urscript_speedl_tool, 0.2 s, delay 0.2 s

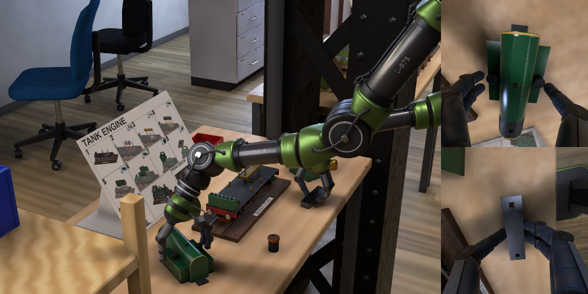R 255 889 1567, 1 100 -1, 82 -1 -57, 22, tips 0 -19 144, 12 20 145, -12 20 145. L -102 860 1260, 0 100 0, -86 0 -52, 99, tips 0 59 146, 12 -57 147, -12 -58 147. Base. Camera 1756, -1 42 91, 100 2 0

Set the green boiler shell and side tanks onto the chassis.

speedl(in_tool([-0.067, -0.113, -0.170, 0.00, 0.00, -0.09]), a=5) # right
rq_move(240) # right
set_thumb([0.000, 0.000, 0.000]) # right
set_index([0.000, 0.000, 0.000]) # right
set_middle([0.000, 0.000, 0.000]) # right
speedl(in_tool([0.000, 0.000, 0.000, 0.00, 0.00, 0.00]), a=5) # left
rq_move(54) # left
set_thumb([0.000, 0.000, 0.000]) # left
set_index([0.000, 0.000, 0.000]) # left
set_middle([0.000, 0.000, 0.000]) # left
set_base([0.000, 0.000, 0.00])
